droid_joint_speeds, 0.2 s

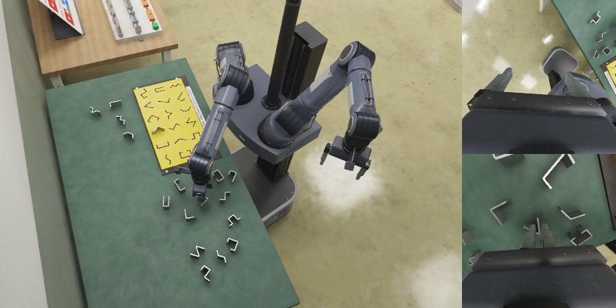R joints -58 78 -35 60 23 63 75, 472 182 62, 0 0 -100, -69 -72 0, 13. L joints 12 -23 -26 89 -26 98 -16, 151 501 387, 0 0 -100, 47 -88 0, 110. Torso joints 578. Base. Camera 871 778 1457, -36 -41 -84, -80 60 6

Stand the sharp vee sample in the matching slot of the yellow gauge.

[0.02, 0.05, 0.01, -0.03, 0.01, -0.03, 0.01, 0.88, 0.00, 0.00, 0.00, 0.00, 0.00, 0.00, 0.00, 0.00, 0.000, 0.000, 0.000, 0.00]
